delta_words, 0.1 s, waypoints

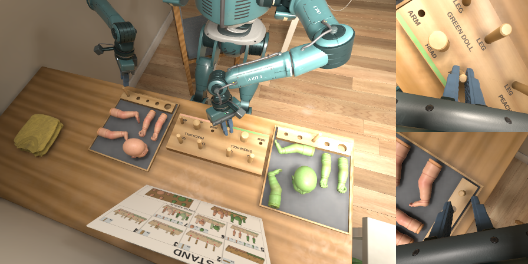R -356 636 563, -35 92 -15, -42 -1 91, 32. L 54 688 339, 17 93 -31, -90 1 -45, 11. Base. Camera 755, -8 90 44, 100 8 0

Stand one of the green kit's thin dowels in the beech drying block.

R right 0 L down 3 away 1 tipaway 0 close 11
